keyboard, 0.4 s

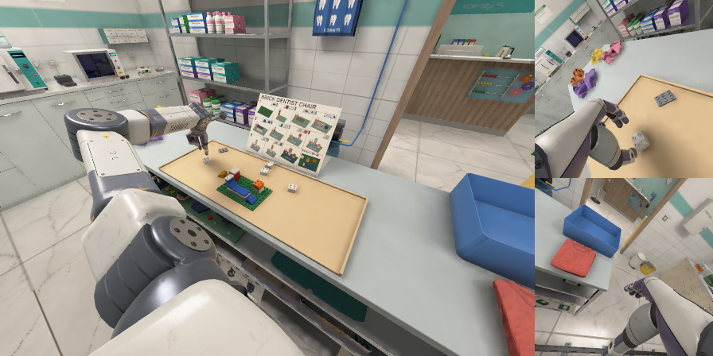R 537 211 -280, 0 100 0, 78 0 62, 96, tips 15 -12 123, 21 106 124, 4 106 125, -13 107 122, -28 104 102. L -296 434 747, 0 100 0, 57 0 -82, 44, tips 15 -17 125, 24 -76 125, 6 -77 126, -10 -41 65, -21 -39 60. Base. Head 52 39. Camera 518, 0 63 78, 100 0 0

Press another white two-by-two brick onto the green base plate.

L> f27 w1 x1
